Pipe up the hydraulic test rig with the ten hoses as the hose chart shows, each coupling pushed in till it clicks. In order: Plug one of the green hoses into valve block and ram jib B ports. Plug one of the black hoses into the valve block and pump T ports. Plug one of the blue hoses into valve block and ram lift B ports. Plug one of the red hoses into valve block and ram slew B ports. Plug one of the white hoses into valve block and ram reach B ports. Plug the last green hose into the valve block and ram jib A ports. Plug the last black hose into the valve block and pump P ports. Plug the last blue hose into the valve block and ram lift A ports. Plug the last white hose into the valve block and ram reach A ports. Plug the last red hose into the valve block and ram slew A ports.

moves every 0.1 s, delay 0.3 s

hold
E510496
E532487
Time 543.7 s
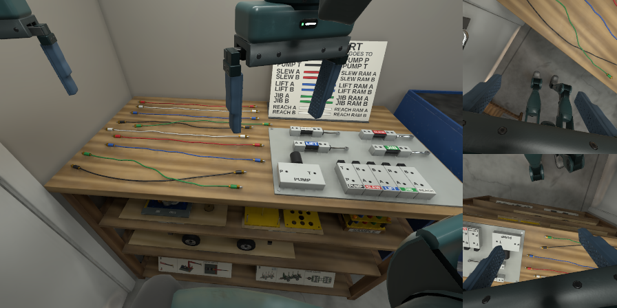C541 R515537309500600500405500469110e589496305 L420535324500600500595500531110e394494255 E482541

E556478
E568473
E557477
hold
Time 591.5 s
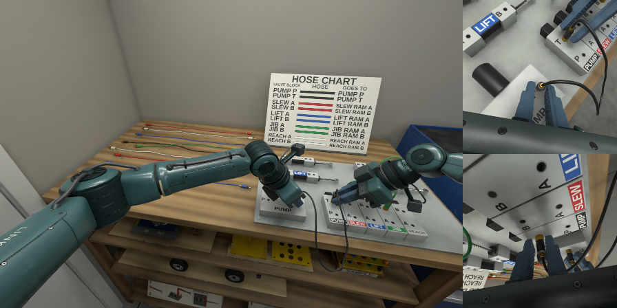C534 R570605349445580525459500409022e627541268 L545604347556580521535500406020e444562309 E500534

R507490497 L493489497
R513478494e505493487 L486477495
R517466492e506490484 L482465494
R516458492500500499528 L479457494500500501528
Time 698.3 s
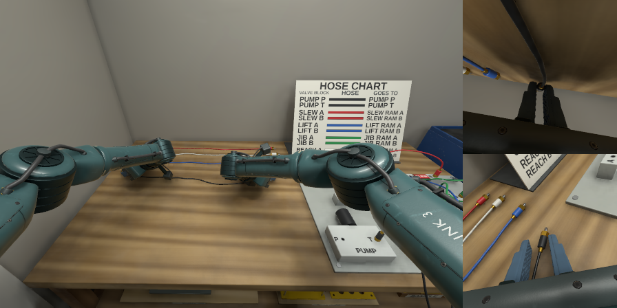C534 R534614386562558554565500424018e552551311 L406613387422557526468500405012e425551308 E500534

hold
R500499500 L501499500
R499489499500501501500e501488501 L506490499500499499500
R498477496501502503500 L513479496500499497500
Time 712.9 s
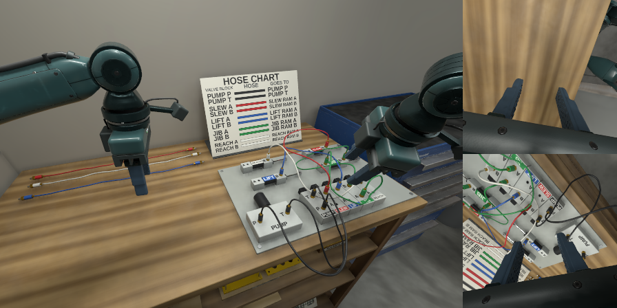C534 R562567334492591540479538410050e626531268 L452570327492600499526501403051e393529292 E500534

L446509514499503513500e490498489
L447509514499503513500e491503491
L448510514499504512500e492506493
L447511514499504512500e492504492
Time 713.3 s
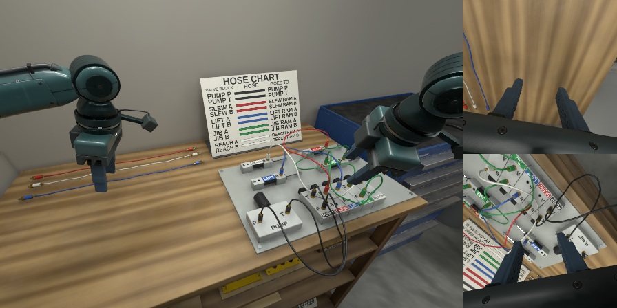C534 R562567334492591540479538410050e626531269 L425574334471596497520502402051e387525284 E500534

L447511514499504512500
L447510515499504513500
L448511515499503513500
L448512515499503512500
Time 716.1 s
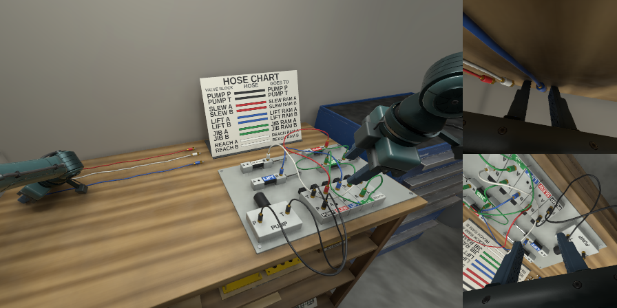C534 R562567334492591540479538410050e626531269 L342613359418557501499501400028e390549291 E500534

hold
hold
L500502499500500499472
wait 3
L501500501
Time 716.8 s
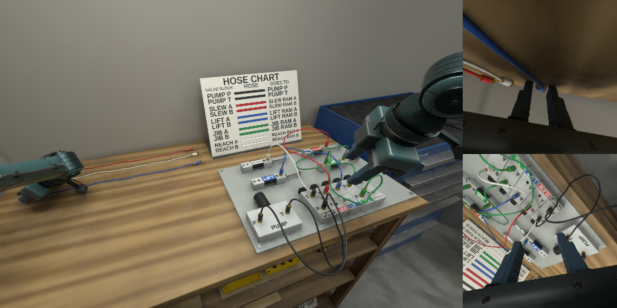C534 R562567334492591540479538410050e626531269 L342613359418557501499501400018e390549291 E500534

R499500502499500498500 L507492501500501499500
R500500504499499496500 L516482500501501497500
R500499505499499495500 L528475497502501494500
R500499506498499494500 L538474495503501492500e489477488
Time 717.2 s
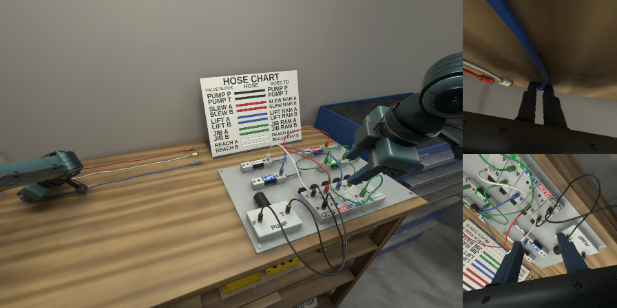C534 R562567334493592540479538410050e626531269 L344612359418558502498500400011e390548290 E500534

R500499507498499494500 L543476493503501491500e490480489
R500499507498499494500 L544479492503501490500e490484487
R500498507498499493500 L546482491504502489500e491487488
R499498507498499493500 L547483491505502488500e493488490
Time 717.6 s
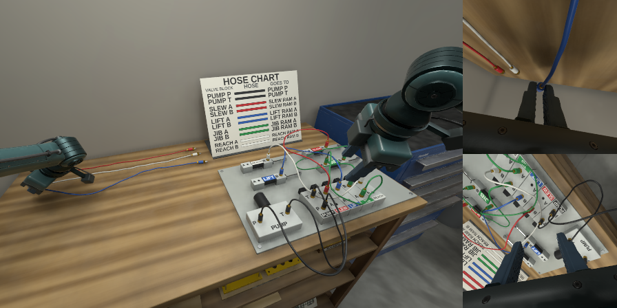C534 R562567337500593538483537409050e624530273 L356603357424565506496505400011e386541286 E500534

R499500507498499494500 L547485490504501488500
R500499507498499494500 L549485490504502488500
R500499507498499493500 L549486490504502488500
R500499507498499493500 L549486489504502488500
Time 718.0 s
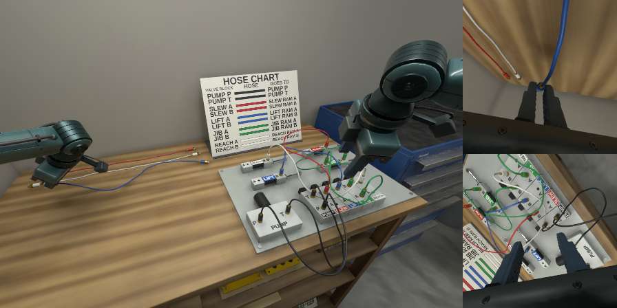C534 R562566340509593535489535407050e619527280 L379593353437577514495513401011e381534280 E500534

R500499507498499493500 L549486489504502488500
R500499507498499494500 L549487489505502487500e501494500
R499499507498499494500 L549488490505502487500e502492501
R499498507497499493500 L550487490505502487500
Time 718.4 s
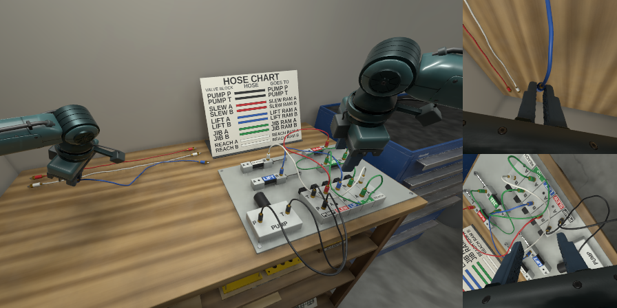C534 R562565343518593532494533406050e614525284 L401587348452585521494521402011e380532278 E500534

R500498507498499493500 L551488489504502487500
R500499507498499494500 L551488489504502487500
R500499507498499494500 L550488489505502488500
R500498507498499493500 L550488489505503488500e507494507
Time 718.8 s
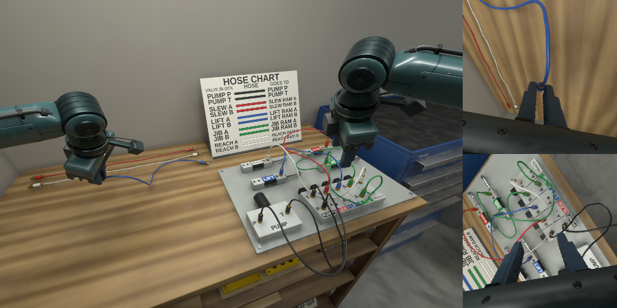C534 R562565346527592529498530405050e609523289 L422582344470591529496530405011e381530279 E500534

R500498507498499493500 L550488489504503487500e508494508
R500498507498499494500 L548488489504502487500e509495509
R500499506499499495500 L539491491504502490500e508496508
R500499504499500496500 L528493494503502493500e507496506
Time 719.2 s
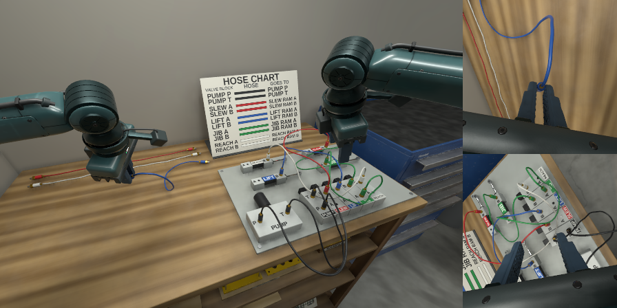C534 R562564349535590527502528404050e605521292 L442577339486592536498536407011e384528282 E500534

L515496497501501496500
hold
hold
hold
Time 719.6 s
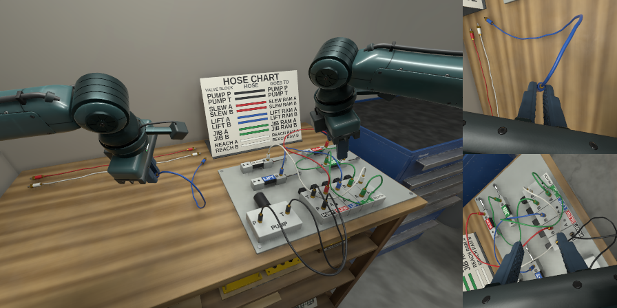C534 R562563351541588525505525403050e601520295 L457573336499591541500541409011e388526286 E500534

hold
hold
hold
L499501500
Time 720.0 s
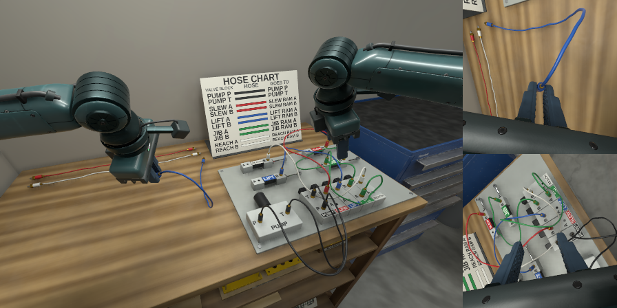C534 R562563351541588525505525403050e601520295 L457573336499591541501541409011e388526286 E500534

hold
L500500500
hold
B500500501
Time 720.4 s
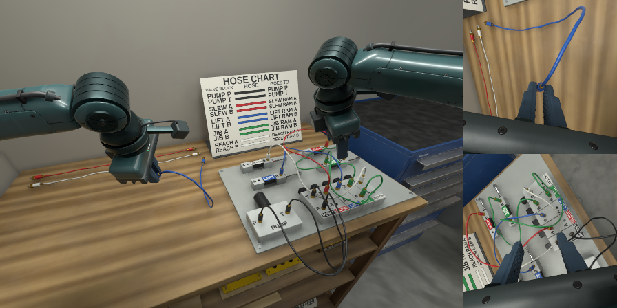C534 R562563351541588525505525403050e601520295 L457573336499591541501541409011e388526286 E500534

B500499506
B500496514
B499492525
B499489535
R500500500 B499487544
B499485553
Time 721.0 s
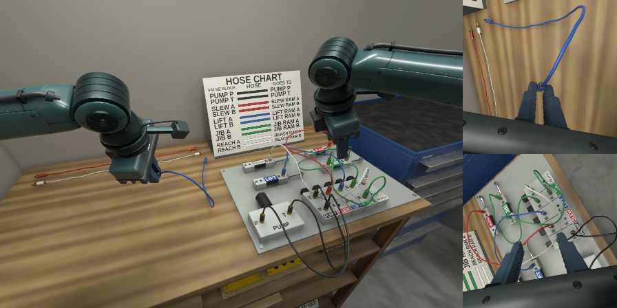C534 R562563351541588525505525403050e601520295 L457573336499591541501541409011e388526286 E500534

B499482560
B500480566
B500479572
B500478576
